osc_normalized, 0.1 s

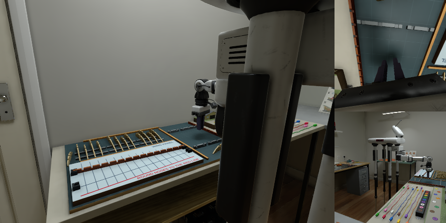R 699 -277 77, 0 1 -100, -31 95 1, 18. Base. Camera -5 346 388, 84 -49 -24, -51 -86 0

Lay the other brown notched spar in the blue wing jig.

[0.029, -0.152, 0.000, 0.001, -0.001, -0.113, 0.68, 0.000, 0.000, 0.000]
